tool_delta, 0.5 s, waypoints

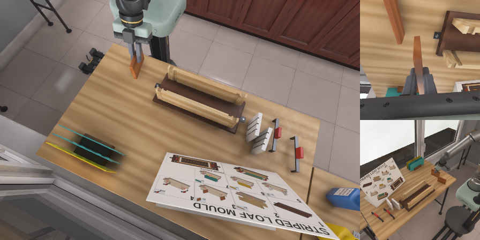R -151 530 421, -8 94 -32, 97 1 -23, 11. Base. Camera 701, 1 94 33, 100 -1 0

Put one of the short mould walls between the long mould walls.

R490626507505500520489 B500500500
